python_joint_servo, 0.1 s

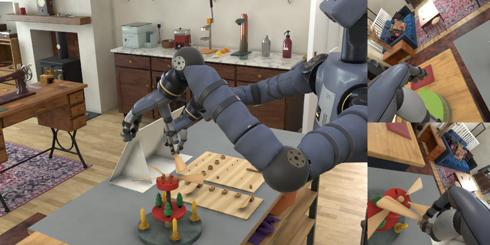R joints 50 48 -53 109 40 -72 34, 578 -212 288, 8 -8 -99, 96 27 6, 0, tips 15 35 124, 17 52 126, 6 44 67, -10 42 60, -21 40 54. L joints 80 41 -46 91 68 -93 19, 610 225 521, 0 0 -100, -94 34 0, 96, tips 15 12 123, 21 -106 124, 4 -106 125, -13 -107 122, -28 -104 102. Torso joints 908. Base. Camera 511 1235 930, 2 -94 -35, -100 -1 -3
right.servo_j([0.867, 0.835, -0.918, 1.906, 0.695, -1.256, 0.593])
right.gripper.move(0.000)
right.move_thumb(0.015, 0.035, 0.124)
right.move_index(0.017, 0.052, 0.126)
right.move_middle(0.006, 0.044, 0.067)
right.move_ring(-0.010, 0.042, 0.060)
right.move_little(-0.021, 0.040, 0.054)
left.servo_j([1.402, 0.722, -0.796, 1.590, 1.180, -1.624, 0.328])
left.gripper.move(0.096)
left.move_thumb(0.015, 0.012, 0.123)
left.move_index(0.021, -0.106, 0.124)
left.move_middle(0.004, -0.106, 0.125)
left.move_ring(-0.013, -0.107, 0.122)
left.move_little(-0.028, -0.104, 0.102)
torso.move(0.908)
base.move(0.000, 0.000, 0.000)

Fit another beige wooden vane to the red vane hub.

right.servo_j([0.902, 0.718, -0.964, 1.872, 0.666, -1.263, 0.537])
right.move_thumb(0.016, 0.039, 0.123)
right.move_index(0.018, 0.048, 0.124)
left.servo_j([1.403, 0.723, -0.796, 1.590, 1.181, -1.624, 0.328])
